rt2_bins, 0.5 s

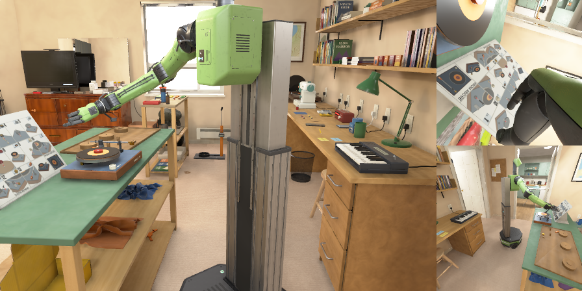R 472 -607 201, 81 -48 -35, 51 86 0, 22, tips 15 21 124, 15 72 125, 6 44 74, -10 40 66. Base. Camera 675 873 475, -55 -79 -27, -82 57 0

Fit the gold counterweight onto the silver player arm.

0 127 127 128 128 128 128 196 128 128 128 128 128 128 128 128 128 128 128 128 132 128 99
